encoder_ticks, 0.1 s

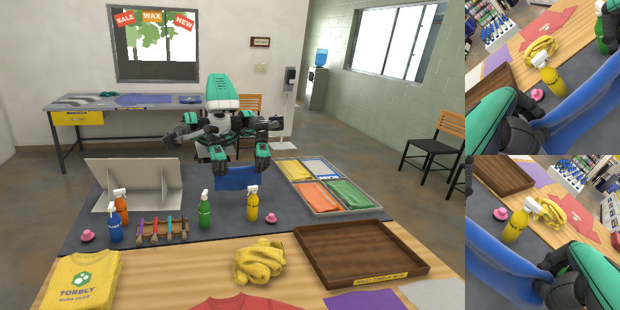R joints 105 31 -62 75 59 -83 35, 706 -142 173, 4 4 -100, 100 7 4, 0, tips 16 46 121, 24 58 125, 4 61 125, -13 54 122, -28 56 109. L joints 123 23 -91 66 85 -66 37, 708 42 172, 0 -10 -99, -98 21 -3, 0, tips 15 -44 122, 19 -60 125, 3 -58 125, -13 -52 121, -27 -54 109. Torso joints 132. Base. Camera 1852 -461 806, -87 28 -41, 29 96 4
3240,2396,1347,2902,2721,1104,2442,0,16,46,121,24,58,125,4,61,125,-13,54,122,-28,56,109,3444,2304,1013,2803,3012,1299,2469,0,15,-44,122,19,-60,125,3,-58,125,-13,-52,121,-27,-54,109,132,0,0,2048

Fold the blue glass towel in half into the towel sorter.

3242,2392,1345,2900,2720,1102,2443,0,21,78,101,19,35,114,5,47,119,-13,54,121,-28,56,109,3443,2308,1014,2805,3012,1300,2468,0,21,-78,101,20,-35,114,4,-46,119,-13,-52,122,-27,-54,109,132,9,28,2104
